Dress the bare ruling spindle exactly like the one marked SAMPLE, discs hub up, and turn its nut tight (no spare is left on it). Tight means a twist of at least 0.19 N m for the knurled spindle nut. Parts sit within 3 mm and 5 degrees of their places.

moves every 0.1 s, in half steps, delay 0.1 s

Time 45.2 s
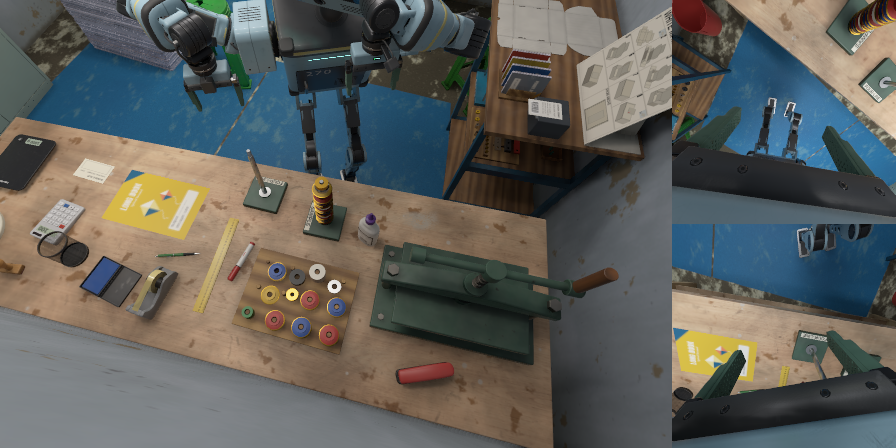C565 R416687431500600500599500516110e364645487 L522672429500600500401500485110e586653456

hold
R500496500 L500496500
R500486500e502482506 L501486502e498488501
R501472502e504466509 L499472503e500474504
R501460502498500501500e505454511 L499460503498500501500e497460508
R499452503e507450510 L501452502e494456507
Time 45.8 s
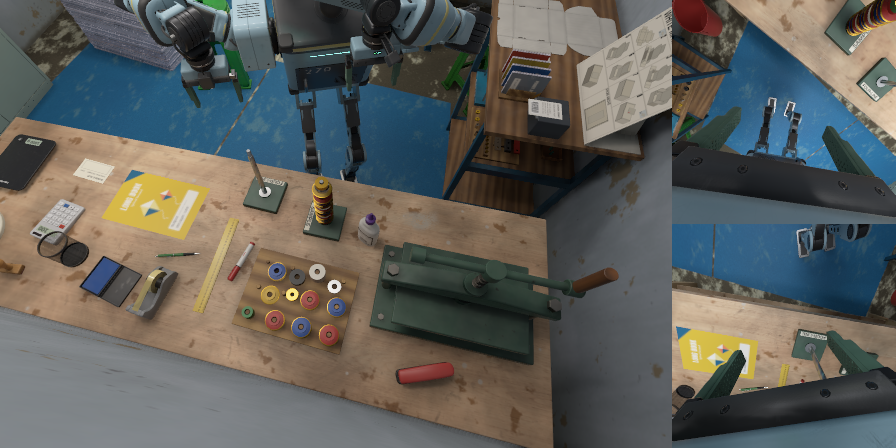C565 R416683432500600500599500516110e365641488 L522668430500600500401500485110e585650456

R498448501e507448510 L501446502e492454508
R500454500499500498500e504450509 L500452500e494456507
R500458500e504450509 L498458501499500498500e497456508
R501456502e504448509 L498458501e496456511
R501456502498500501500e505448507 L501456502498500501500e496456511
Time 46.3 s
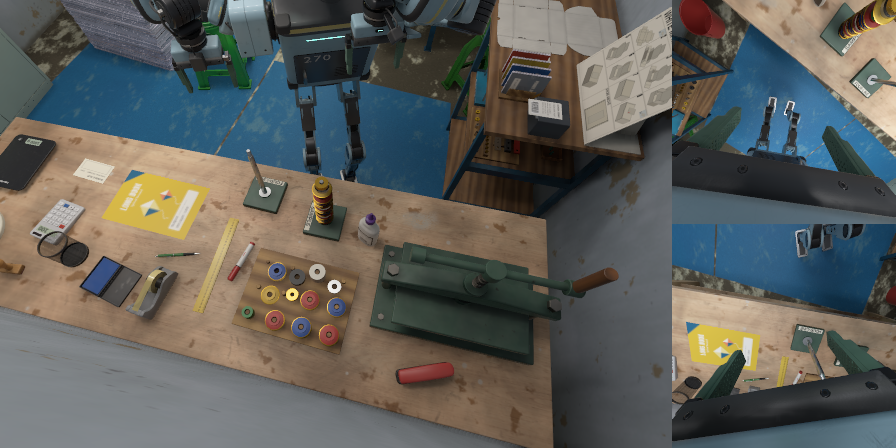C565 R416670432501600499599499516110e366627491 L521655430501600499401500485110e584638459

R500458500e504448509 L501458502498500501500e498458512
R500458500e504448509 L501458502e497458512
R499458503e506446508 L498458501e494456511
R499458503e505444511 L498456501e493456514
R500458500e507444510 L499458503e492456517
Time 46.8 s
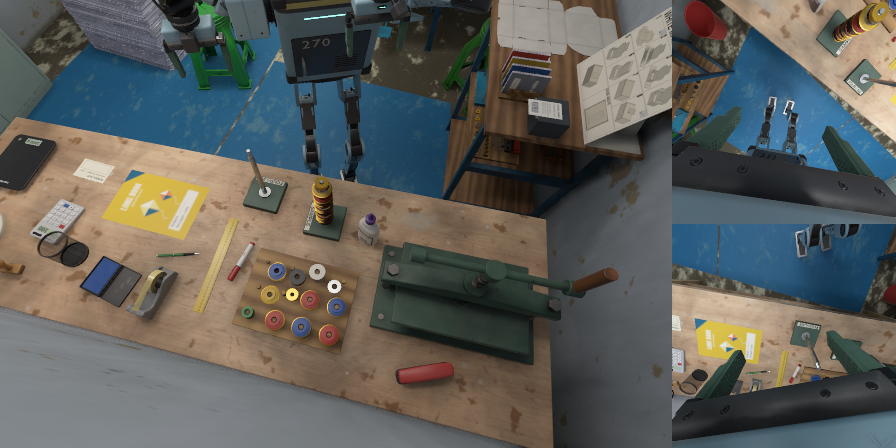C565 R416658432500600498599500516110e367613493 L521642431500600498401500485110e583626462

R500458500e508444509 L501460502e493458518
R500460500e509444511 L500460500e489460520
R502464499e511446510 L501464497e488462523
R501472497e513450505 L500472496e486468523
R500482496502500499500e514454503 L502484495502500499500e485472526
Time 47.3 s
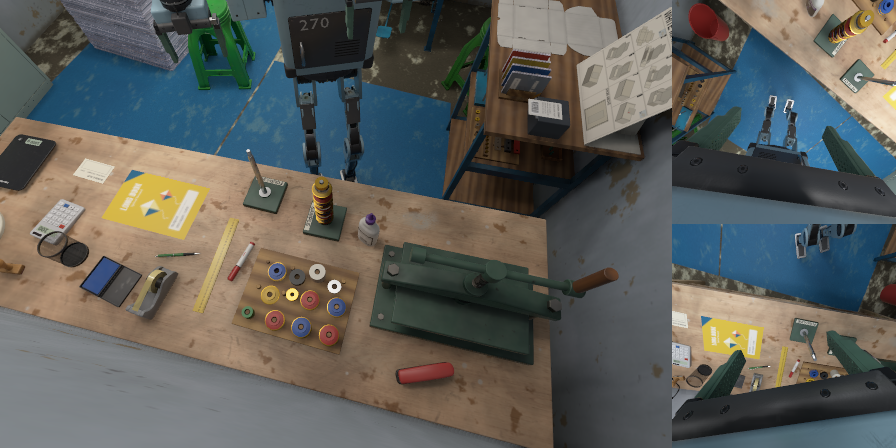C565 R416647432501600498599500516110e370598495 L521632431500600498401500485110e580614467

R501496493503500501500e512470497 L501498493504500500500e488486518
R501506493503500501500 L500508491
L501512493
hold
hold
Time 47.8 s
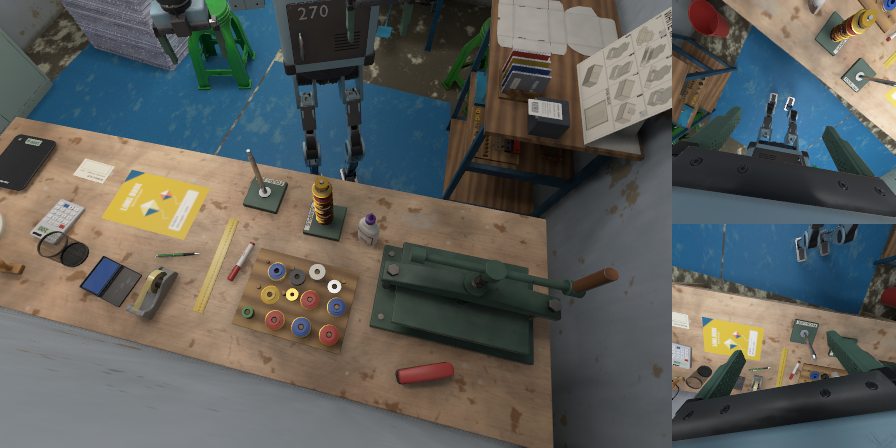C565 R416647431500600501599500516110e373592494 L522633429500600501401500485110e578612470

hold
B502501500
B507504500
B514508501
B522513502
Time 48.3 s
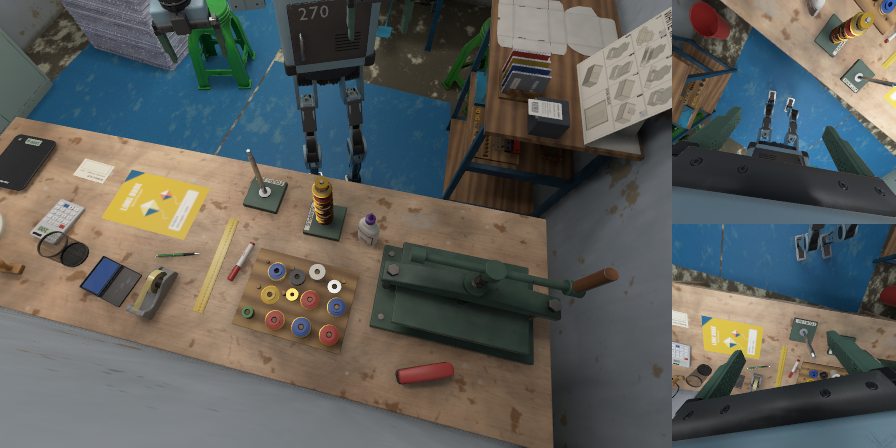C565 R417647429500600500599499516110e375592492 L523631427500600500401500485110e580611468

B530518502
B537522502
B542525502
B547527503
B551530503
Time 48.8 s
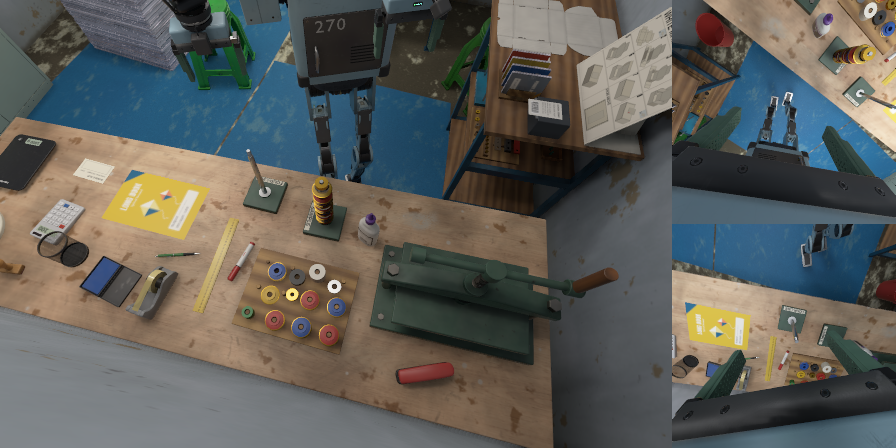C565 R432647412500600500599500517110e386592478 L538632411500600500401500484110e592611455

B555533503
B558534503
B560535504
B561536504
B561536504
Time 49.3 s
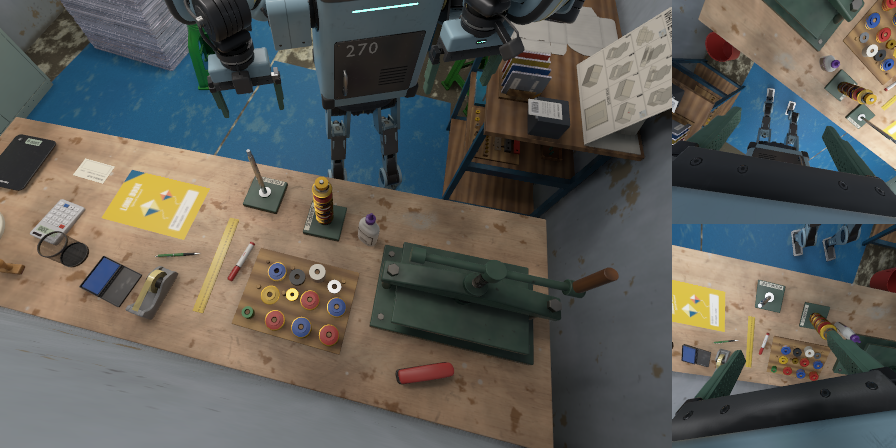C565 R456646384500600500598500518110e409591450 L562632384500600500402500482110e615611429

B560535503
B557533503
B554532503
B549529503
B545526503
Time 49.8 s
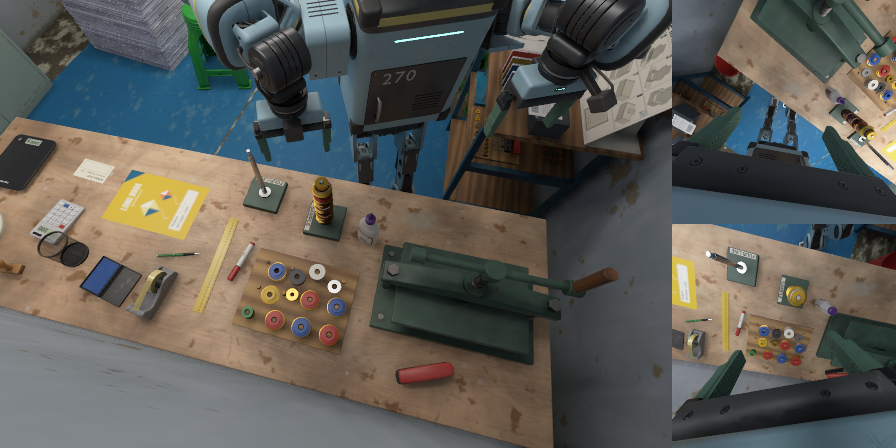C565 R481646355500600500598500519110e433591420 L587632357500600500402500481110e639611403

B540523503
B533520502
B526516501
B519511501
B512507501
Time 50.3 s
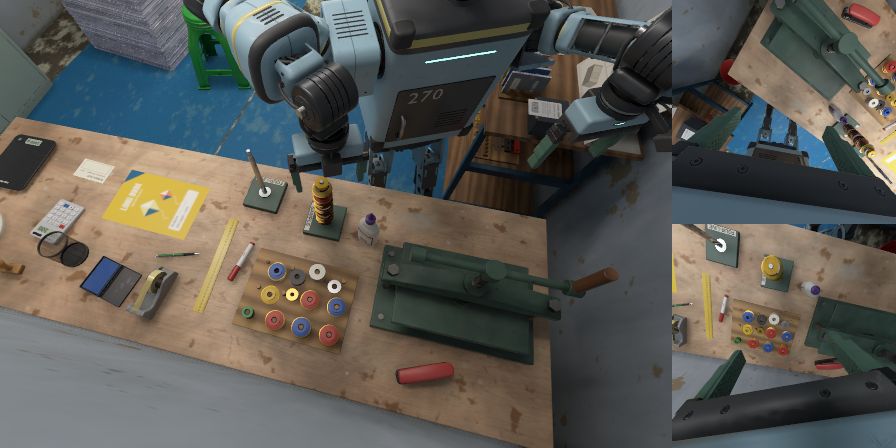C565 R497646339500600500598500520110e449591402 L602632341500600500402500481110e656611386

hold
hold
hold
hold
hold
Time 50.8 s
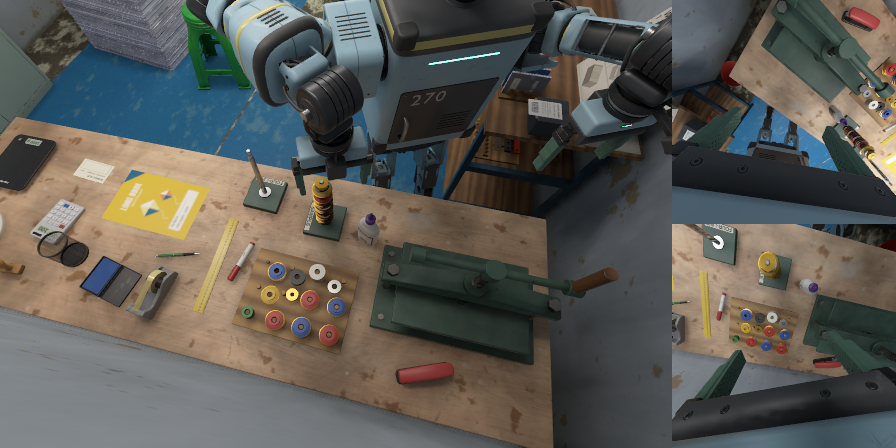C565 R497646338500600500598500520110e452591399 L603631341500600500402500480110e658611384

hold
R499500498
R496498495497500499500
R493500488493500498500
R490500478489502498500
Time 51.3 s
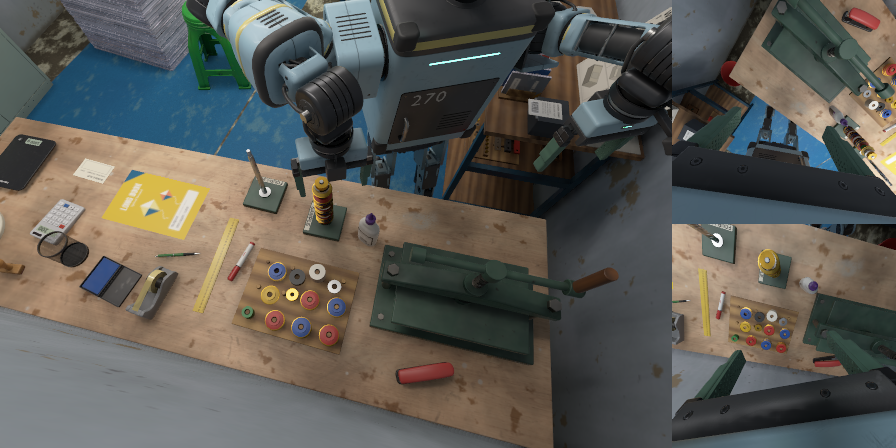C565 R497646337501600499598500520110e452592399 L604631340500600500402500480110e658611384

R483500468486502497500
R478498459481502495500e486510509
R471498453474502495500e483512513
R466496445470502494500e479516512
R459492438468502495500e477520513
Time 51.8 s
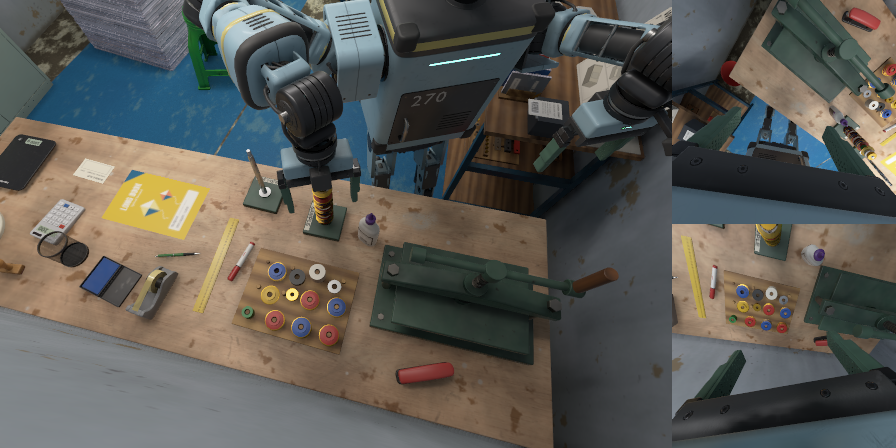C565 R492646326505598481598499519110e448594401 L604631340500600500402500480110e658611383

R455490432464502496500e475524514
R449490428463502497500e473530513
R443480423456500498500e470530518
R435478424454500498500e470534516
R431476426451498501500e469540514
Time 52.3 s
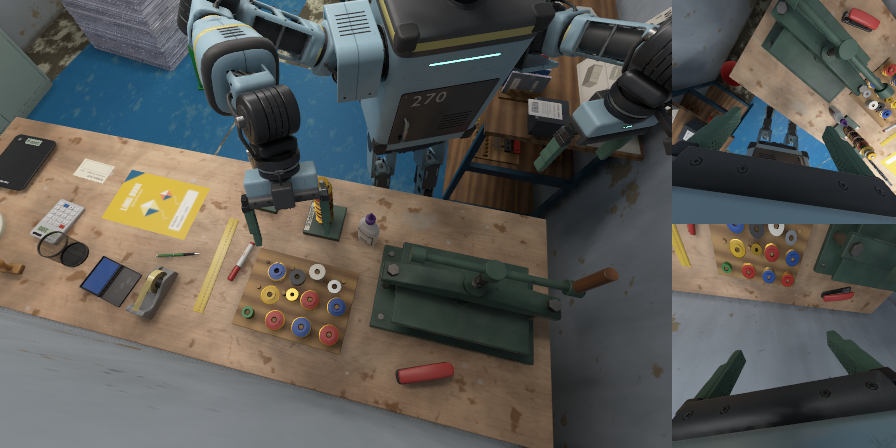C565 R478643307508585448598502518110e441601404 L604631340500600500402500480110e658611384

R429474427450498504500e471542513
R428472429449496507500e471546513
R430470435448494509500e471550513
R434468444447492514500e472554511
R438472451446490516500e475556507
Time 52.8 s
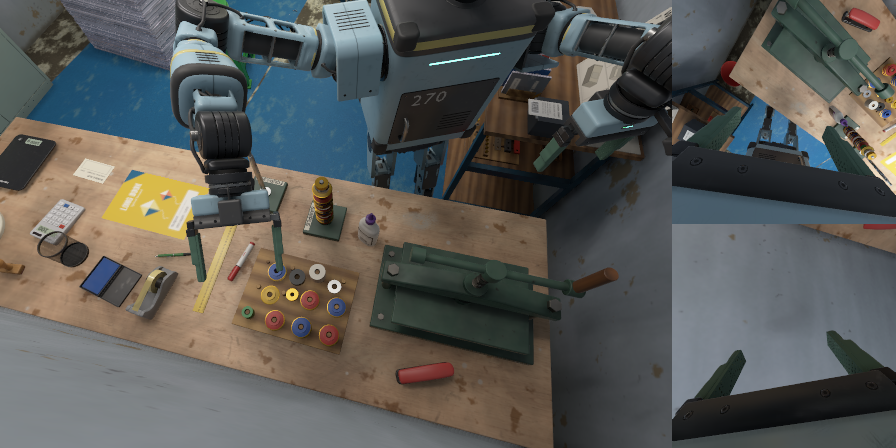C565 R460636288507554416597515518110e434613408 L604631340500600500402500480110e658611384

R448476458448488520500e477560507
R460478464449486524500e480564499
R473474474447482529500e484560502
R484470485446480538500e487560499
R496462495446480549500
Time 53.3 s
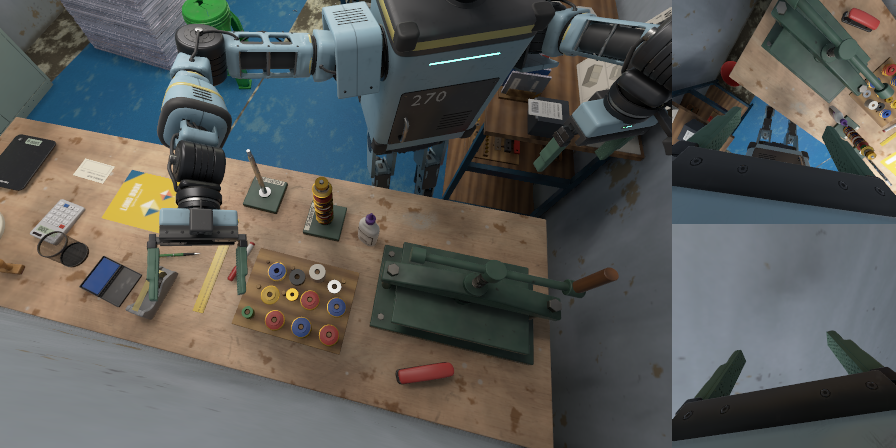C565 R449628278516506401585550517110e427631409 L604632340500600500402500480110e658611384

R505448507445480557500
R513444518445480568500
R519442527443484575500e499522503
R522452536445486579500e499524503
R525466542448486582500e499516503
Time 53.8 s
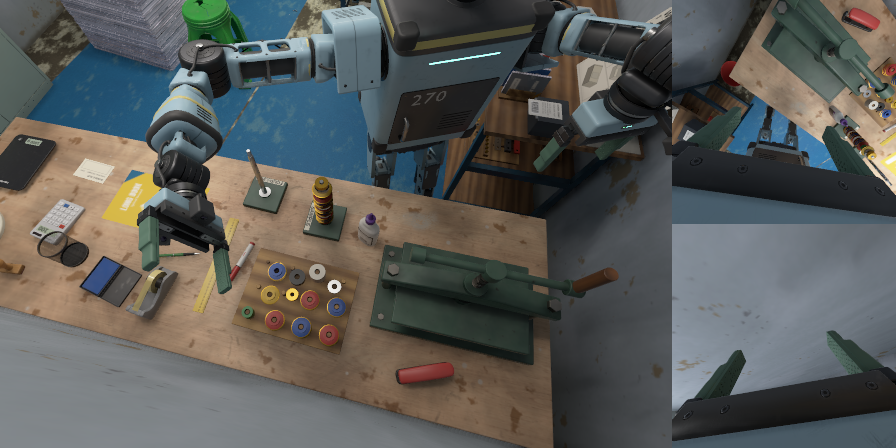C565 R452615283537476410542590493110e426637409 L604631340500600500402500480110e658611384

R525482544452486582500e499508503
R527500543456486581500e501510502
R525518542460484580500
R519536540464484578500
R511546539467482575500e500504500
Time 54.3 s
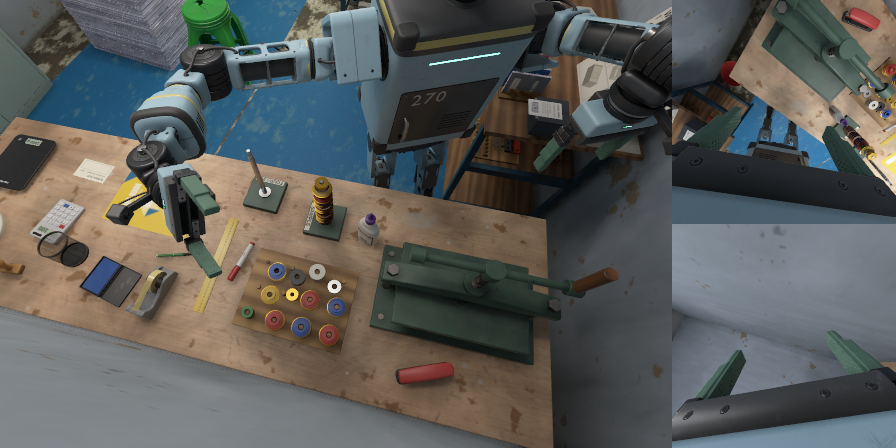C565 R459615294567481428475585454110e426639410 L604631340500600500402500480110e658611384

R504556539471480571500e501510497
R496564536477482569500e500512496
R489572534482482565500e499508496
R481566533485480561500e500506500
R474568533490480557500e500504500
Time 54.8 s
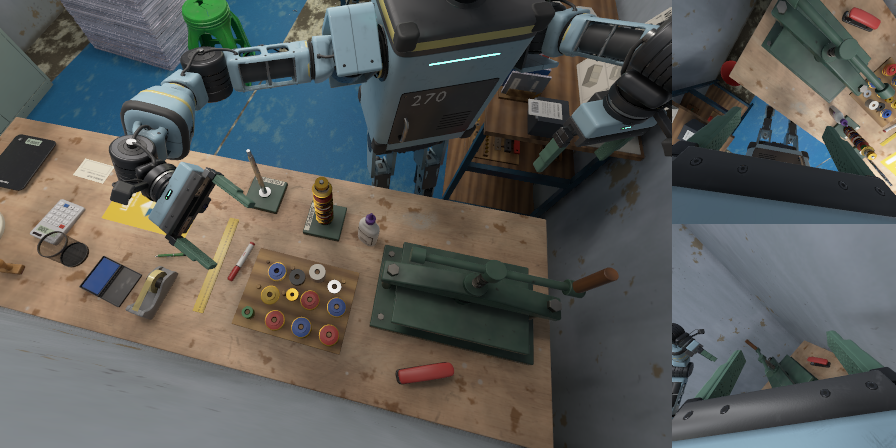C565 R458631304581514443443543430110e426641410 L604631340500600500402500480110e658611384

R472568532495480553500e500506496
R468562529497482548500e500504494
R466558528498482544500e499506498
R464550529500482539500
R464544529502484533500
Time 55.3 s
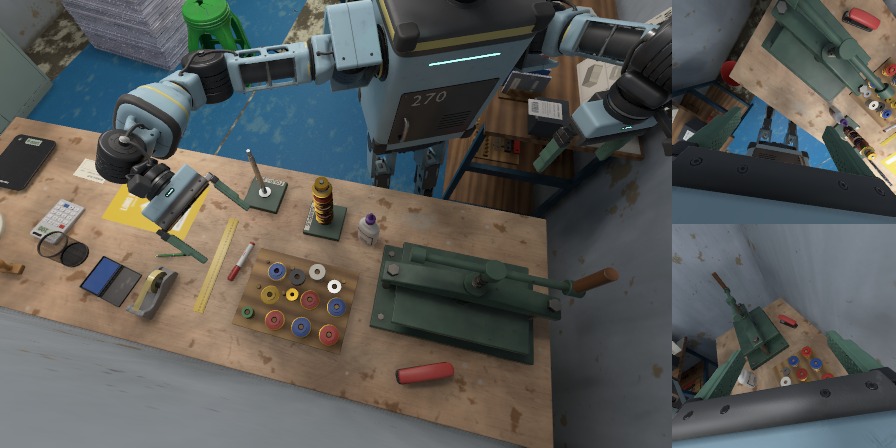C565 R450647312575548455444511418110e426642410 L604631340500600500402500480110e658611384

R468540527504488528500
R469534525504488526500
R474528521504490522500
R479522517505492518500
R482516513503494514500
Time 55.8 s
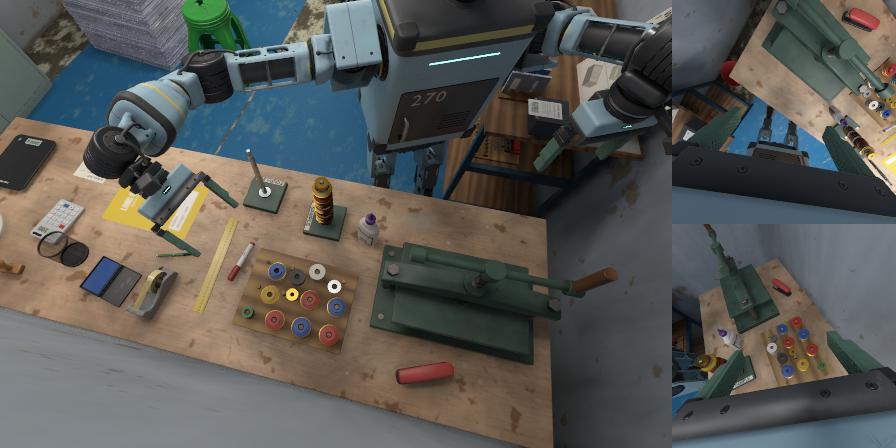C565 R441657319566566465452501412110e426642410 L604631340500600500402500480110e658611384

R487510511503494507500
R492506507501496504500
hold
R500502500501500502500
hold
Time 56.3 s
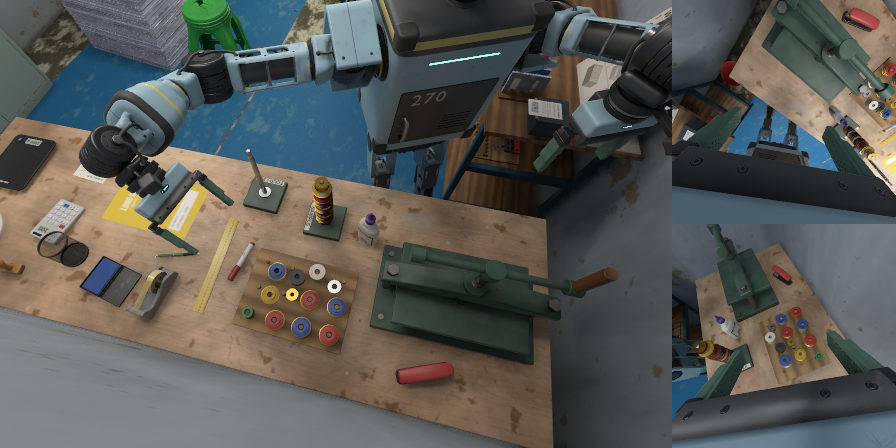C565 R439659321564570468455500411110e426642409 L604631340500600500402500480110e658611384

hold
R511522500500504500460 L498498501
R521548498500506500460
R532574499500508500460 L501498502
R538590498500510500461
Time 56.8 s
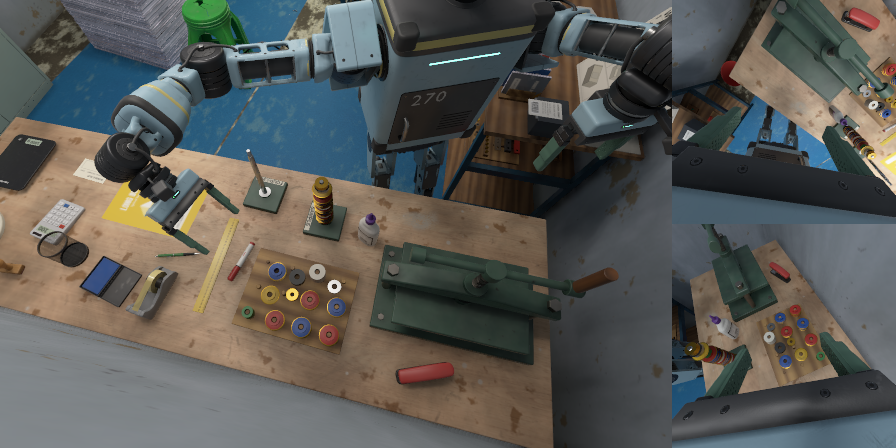C565 R442666320562571466453500412086e425640413 L603631340500600500402500480110e658611384

R540600499500512500500
R540602499500512500500
R540600499500510500500
R540600499500510500500
R540600499500512500500
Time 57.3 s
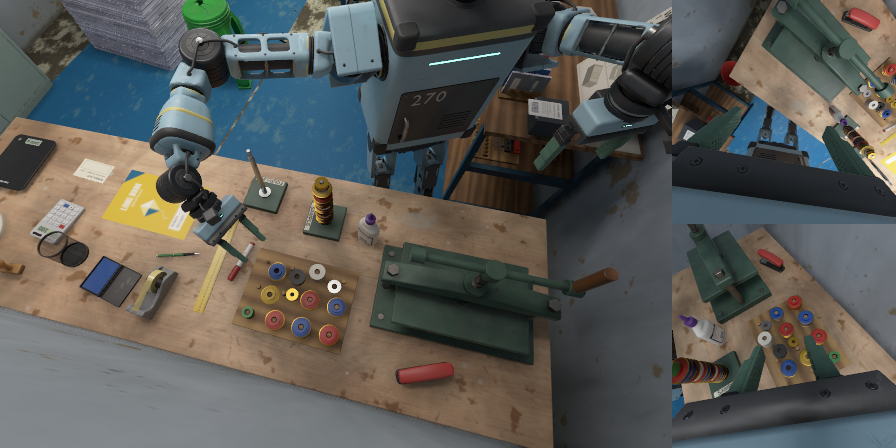C565 R453693321559571461444500417054e425637418 L604631340500600500402500480110e658611384

R540600499500512500500
R540598499500510500500
R540600499500510500500
R540600498498512501500
R540598499498510501500
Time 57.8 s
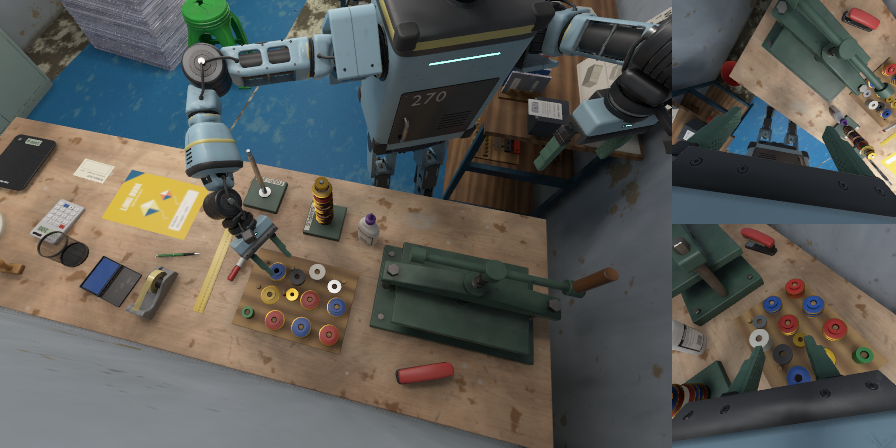C565 R464720321555570455436500423054e425642414 L604631340500600500402500480110e658611384

R532578500500508500500
R523558500501506502500
R513532499501504502500
hold
hold
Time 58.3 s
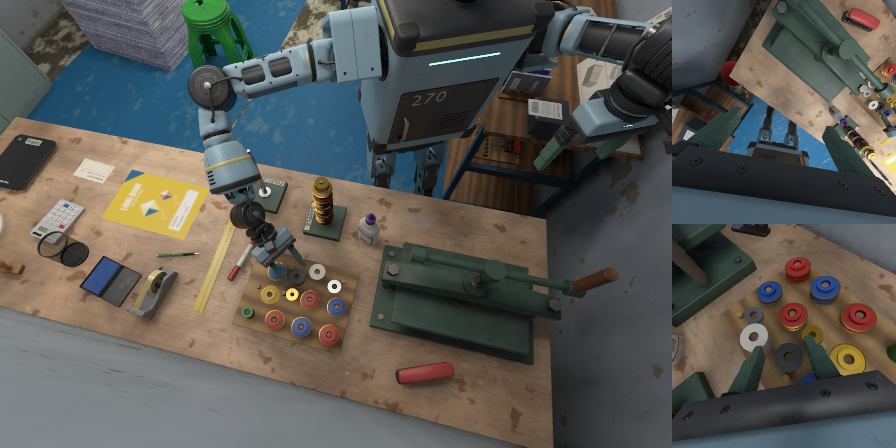C565 R471736320552571452432500427054e426650407 L604631340500600500402500480110e658611384

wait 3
R498500501
R498502501
R498502501
hold
hold
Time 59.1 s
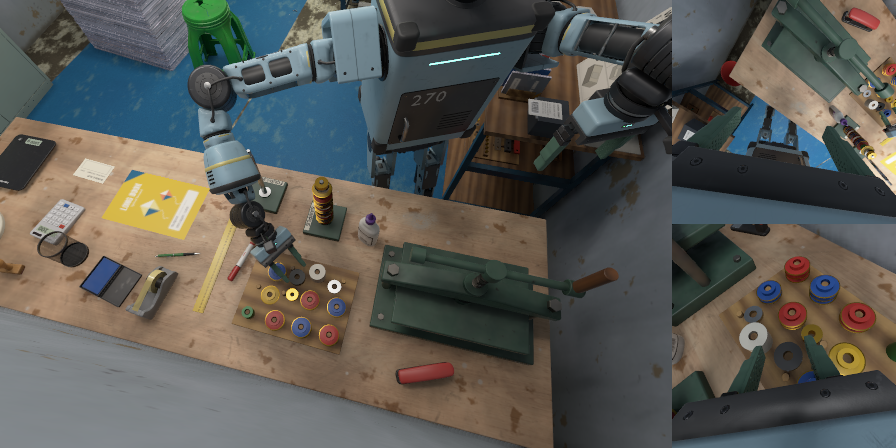C565 R471736321552571452432500427054e426650407 L604631340500600500402500480110e658611384

R500514500500506500500
R502530499500510500500
R503534501
R500528500500504500500
R500526500500502500500
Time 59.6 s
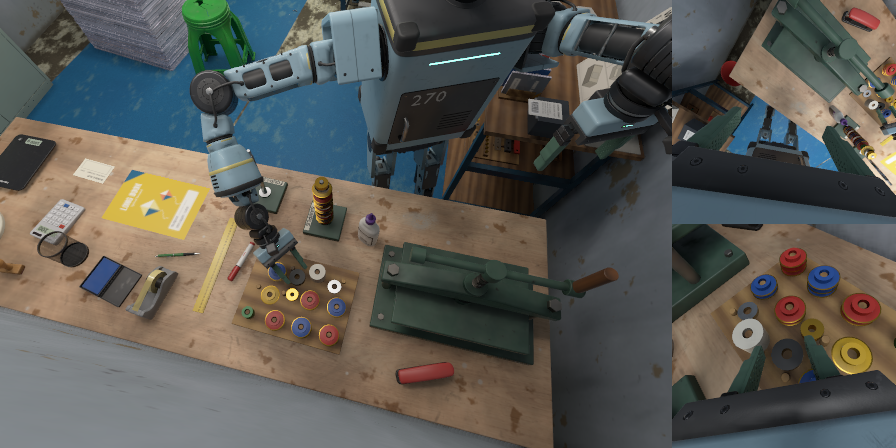C565 R471741321549571449428500430054e427652406 L604631340500600500402500480110e658611384

R501526502
R500524500
R500520500
R500512500
hold
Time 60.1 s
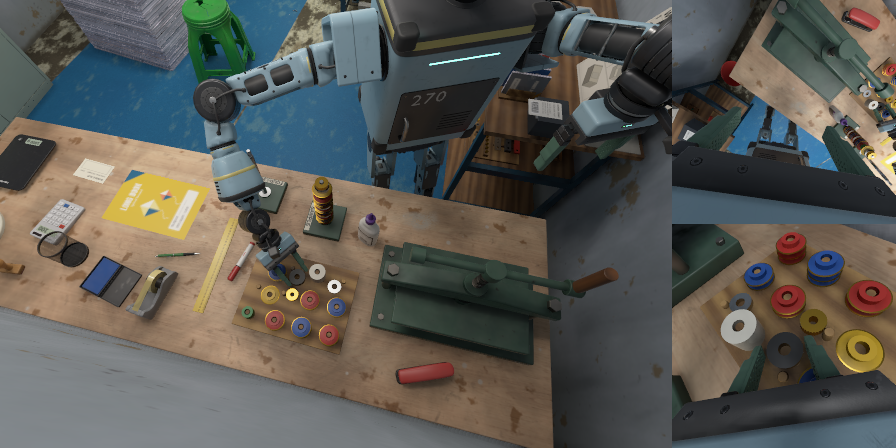C565 R471747321549571449428500431054e428656404 L604631340500600500402500480110e658611384

hold
R500500500500500500482
hold
hold
hold
hold
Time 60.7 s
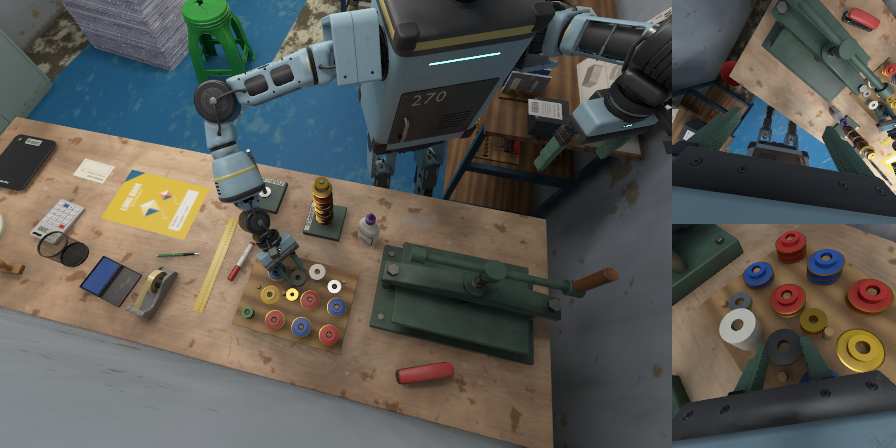C565 R471748321549571449428500431044e428656404 L604631340500600500402500480110e658611384

hold
R500474500500500500490
R500446500
R496420506500498500500
R492408514500492500500
R481406529500480500500
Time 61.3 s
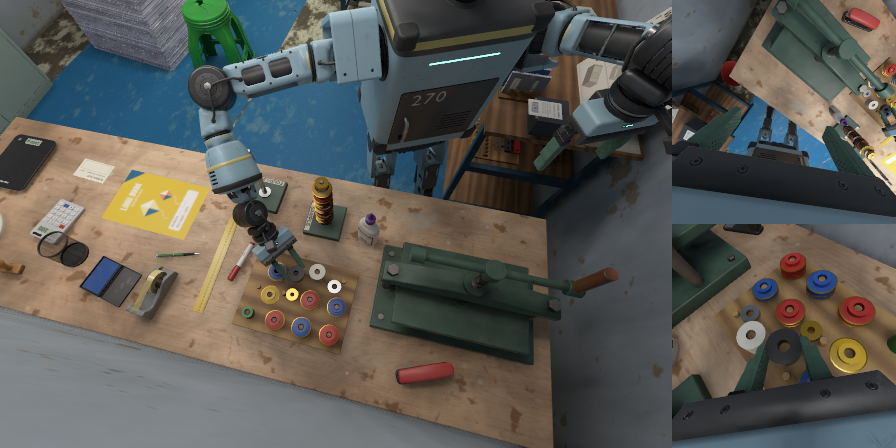C565 R470735322549571449429500430044e426650408 L604631340500600500402500480110e658611384

R470414544500470500500
R464418550499464498500e494462552
R462418553501462497500
R461418556501462497500
R459418556500462500500
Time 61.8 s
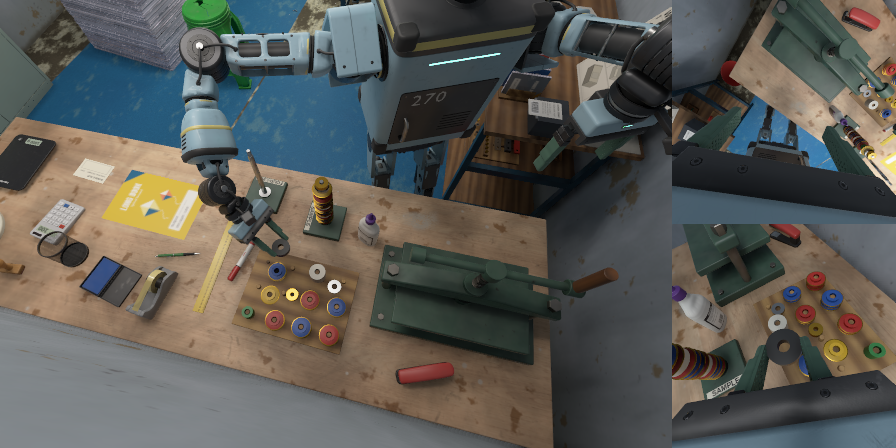C565 R461712334562571466451500413044e424638420 L604631340500600500402500480110e658611384

R459420556500462500500
R459422556500464500500
R458424557501464497500
R454430558501464497500
R449444562500468500500
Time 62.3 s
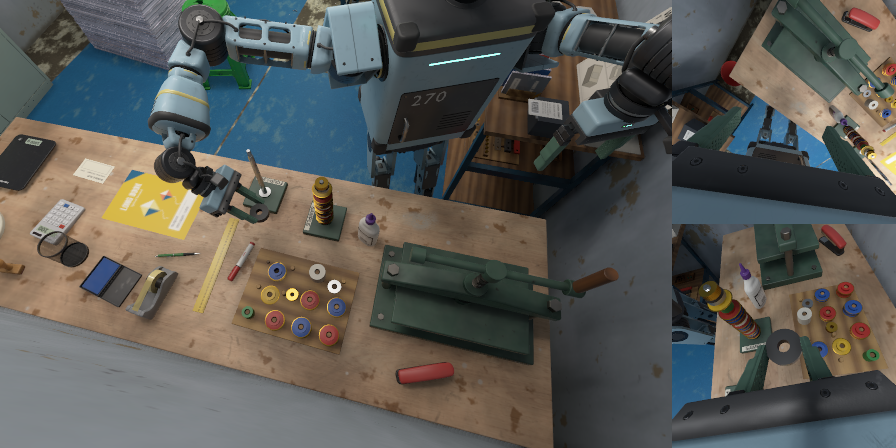C565 R450691349570571488482500402044e425631429 L604631340500600500402500480110e658611384

R445456568500474500500
R438472573499484498500
R434488574
R443498563
R460504545
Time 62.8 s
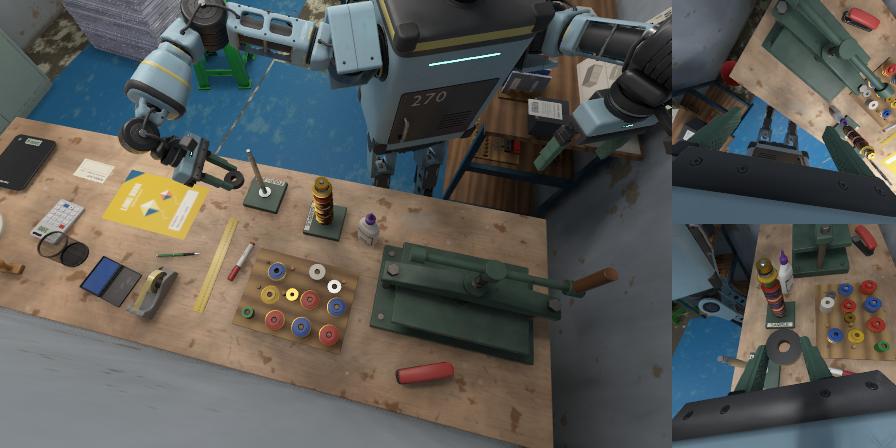C565 R434683367571570498497499400044e426627437 L604631340500600500402500480110e658611384

R479504523
hold
hold
hold
hold
hold
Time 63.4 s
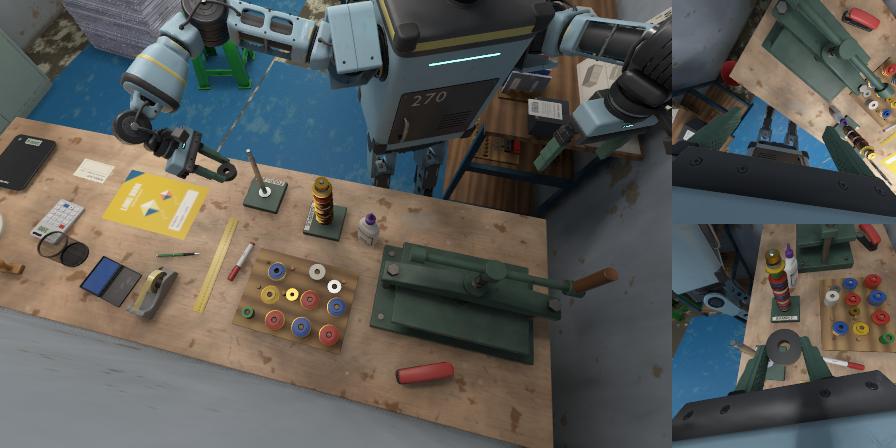C565 R430683372571570498498500400044e427626439 L604631340500600500402500480110e658611384

R509502524
R519504550
R529504577501500502500
R534508588
R529510577
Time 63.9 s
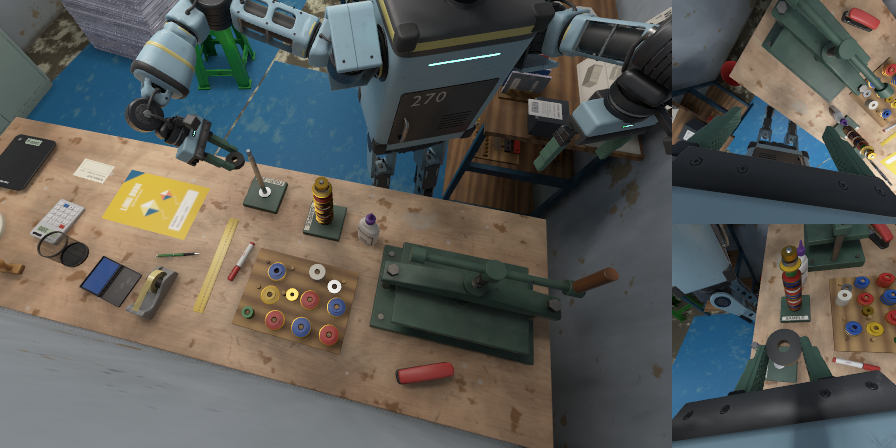C565 R434684384570571498498500400044e429622448 L604631340500600500402500480110e658611384

R520510557
R510506531
hold
hold
hold
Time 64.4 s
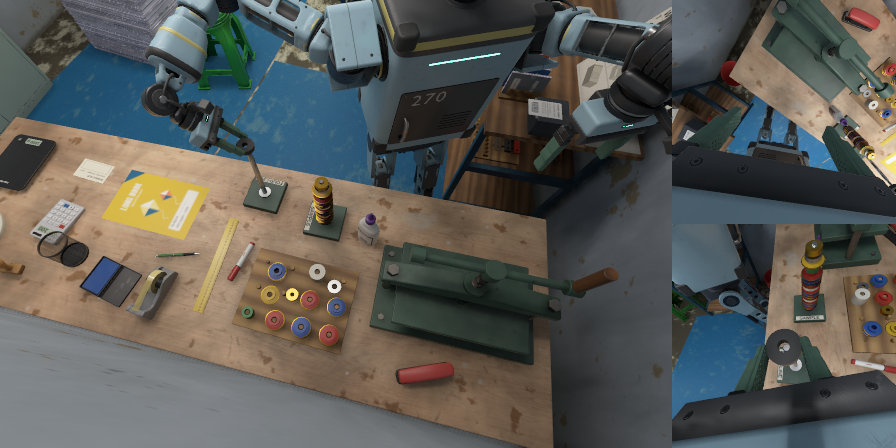C565 R438686394570571499498500400044e434619459 L604631340500600500402500480110e658611384

hold
R493500503
R488500507
R490500506
hold
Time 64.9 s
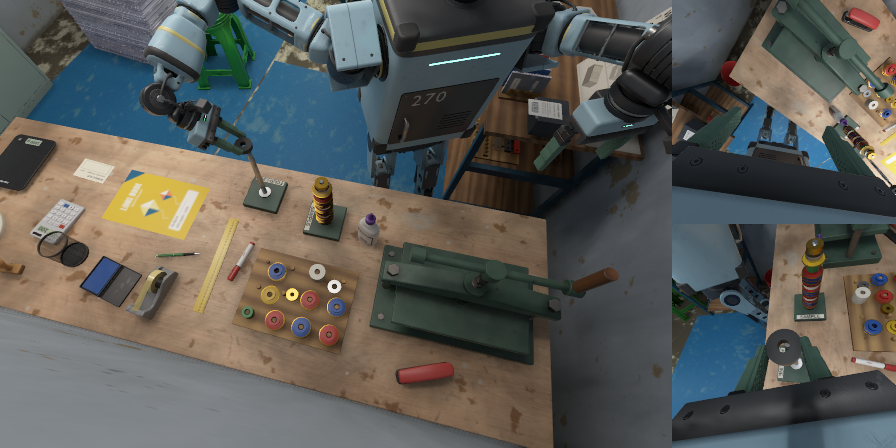C565 R436686395571571499498500400044e434619459 L604631340500600500402500480110e658611384

hold
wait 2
R497500503499498498500
R493500505
R495500504
hold
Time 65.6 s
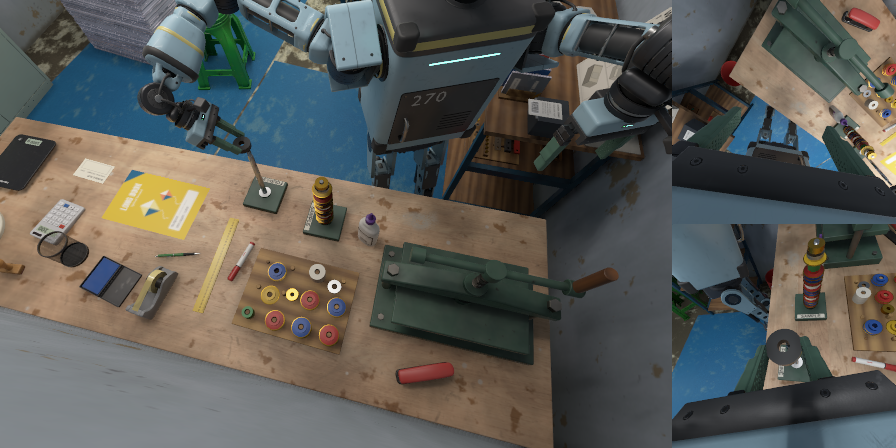C565 R435686396571570499499500400044e434619459 L604631340500600500402500480110e658611384

hold
hold
R501512504
R502522506
R502528506
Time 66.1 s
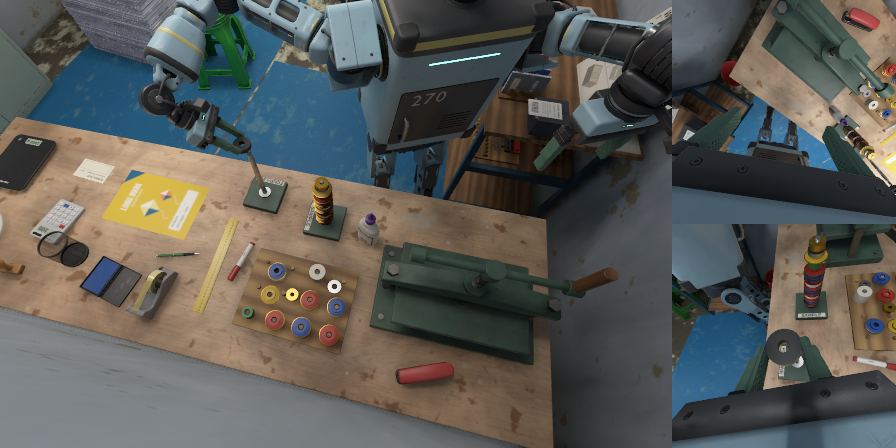C565 R435688396571570499499500400044e434620459 L604631340500600500402500480110e658611384

R501530502
R501540502
R501548502
R503556501
R506554500505498507493
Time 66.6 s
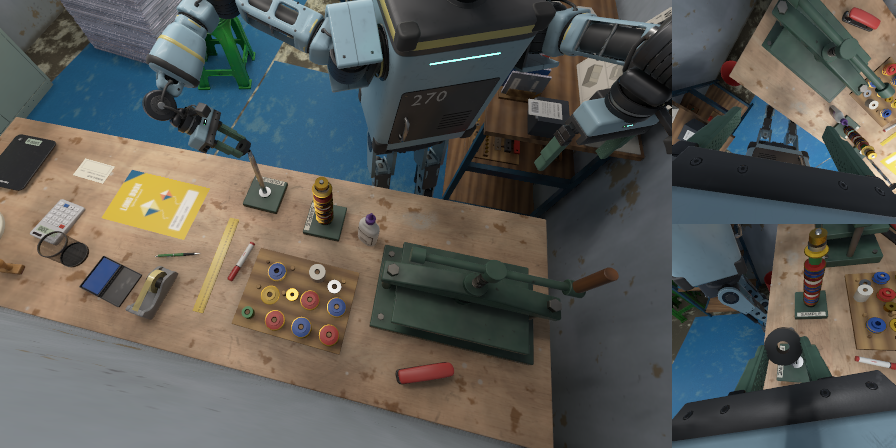C565 R435692397573568497498498400044e432622458 L604631341500600500402500480110e658611384

R510566498
R507572497
R506588498
R505600496501500502490
R504606494
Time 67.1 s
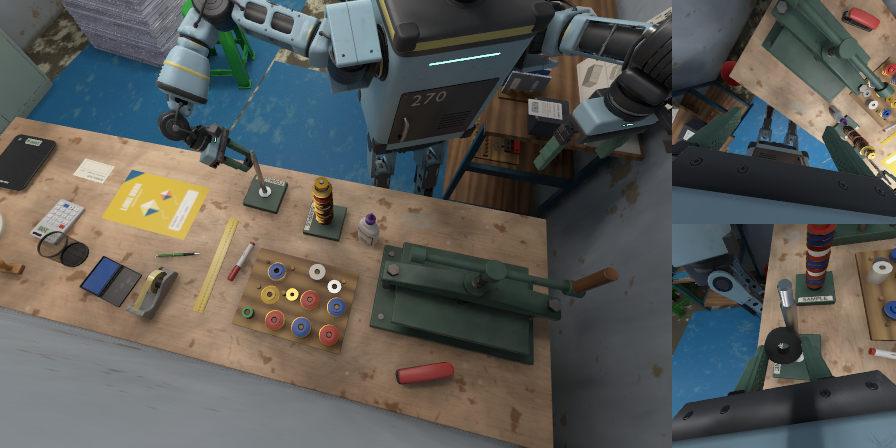C565 R435712397571570500499500400044e429628453 L604631341500600500402500480110e658611384

R506604493
R508604493
R510600492
R513584489
R515562488498502501515
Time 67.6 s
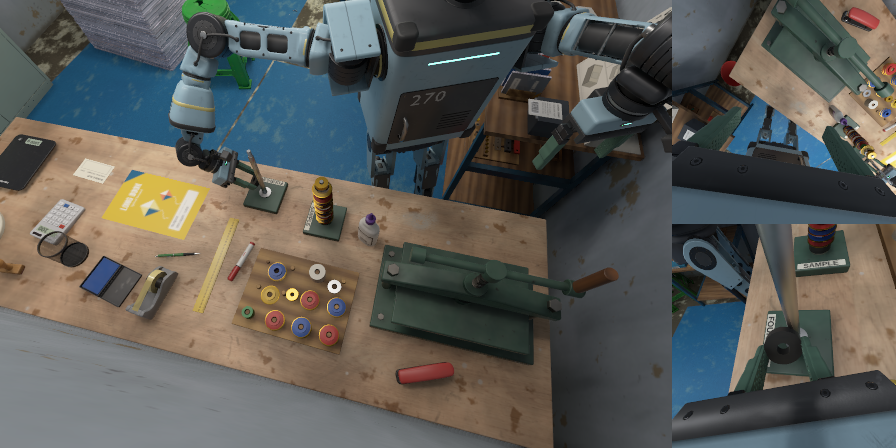C565 R434738398571570500499501400044e425640441 L603631341500600500402500480110e658611384

R515534488
hold
R500502500501500502500
hold
hold
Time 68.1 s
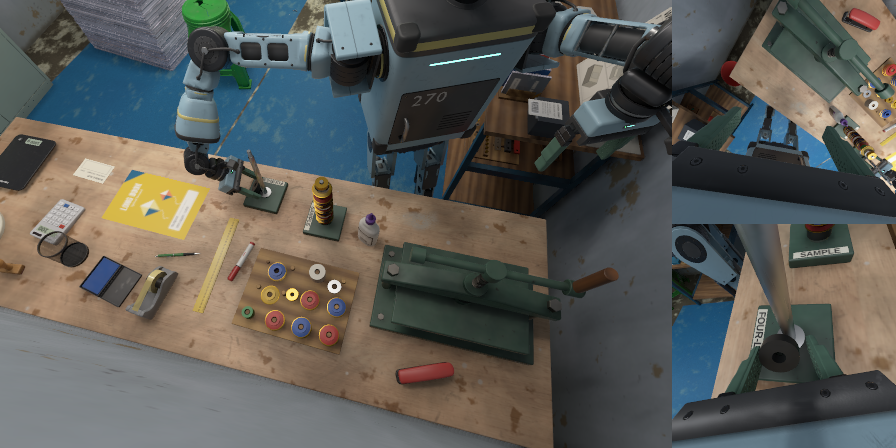C565 R436744396571570499499500400059e424644436 L604631340500600500402500480110e658611384

hold
hold
R498498505500500500494
R495494508500500500477e501500515
hold
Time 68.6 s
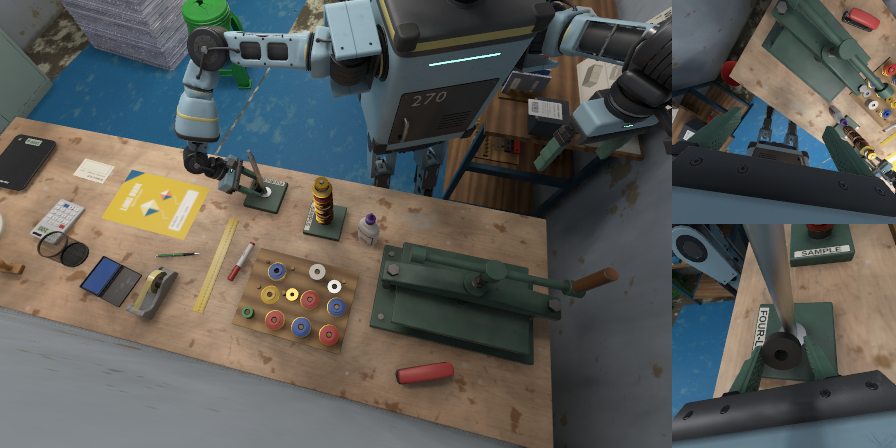C565 R435744397571570499499500400046e424644436 L604631340500600500402500480110e658611384

hold
hold
R500500500
hold
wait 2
R485490501
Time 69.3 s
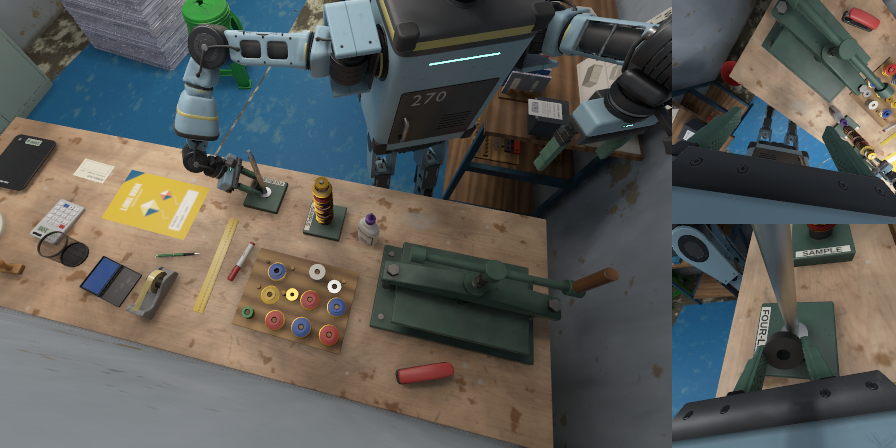C565 R435743398571570499499500400045e424644438 L604631340500600500402500480110e658611384

R470480501501500502500
R461482500501500513500
R456492497501500525500
R453500494501500542500
R448506492501502553500
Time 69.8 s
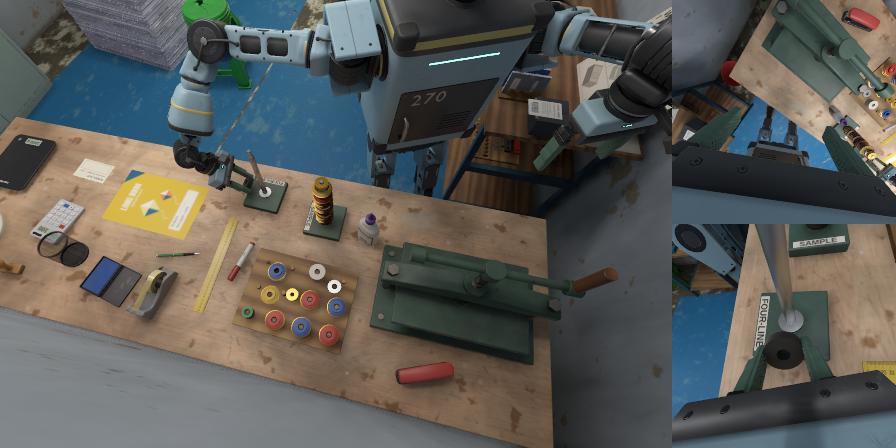C565 R426741398561579500499500400045e425639441 L604631340500600500402500480110e658611384

R443506492501502559500
R443506492501500559500e507454502
R445506491501500559500e506456487
R448508492500500556500e506458470
R461516493501500540500e503476463
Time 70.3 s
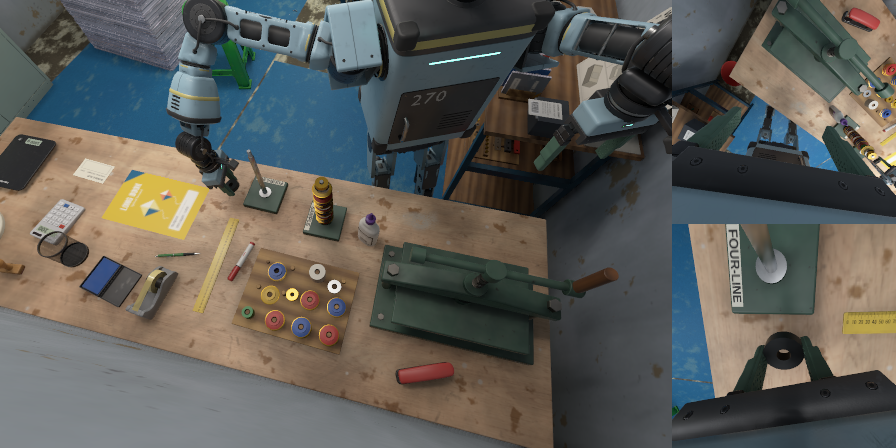C565 R413742396516599500498500400045e426629441 L604631341500600500402500480110e658611384

R476524494501500525500e497498465
R485532495501500513500
R494534500
R499524503
hold
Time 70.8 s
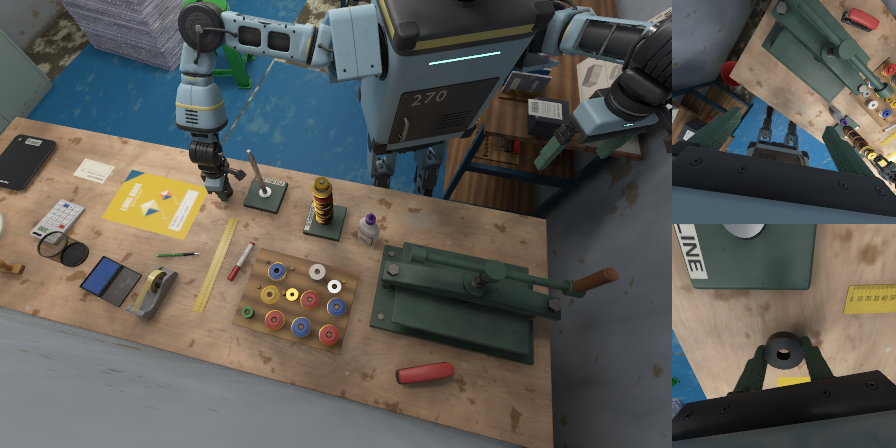C565 R406749394495600500498500400045e425629432 L604631340500600500402500480110e658611384

hold
hold
hold
hold
R500502500
R500506500
